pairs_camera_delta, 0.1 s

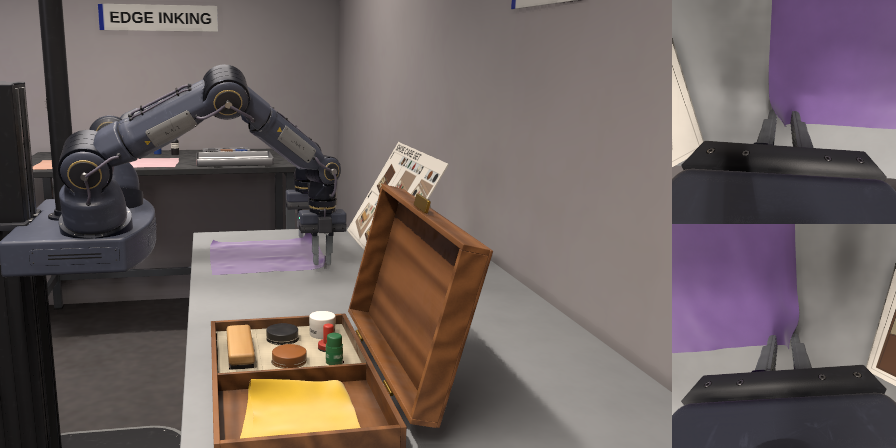R -34 87 1728, -1 97 23, 98 -3 18, 20. L -83 25 1982, -1 97 24, -98 3 -18, 20. Base. Camera 1366, 1 -97 -24

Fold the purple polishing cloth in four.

R: position x=+10 y=+0 z=+2 rotation rx=+0.0 ry=+0.1 rz=-0.1 | L: position x=+10 y=-1 z=+2 rotation rx=+0.0 ry=+0.1 rz=+0.0 | base forward=+0 left=+0 turn_left=+0.0
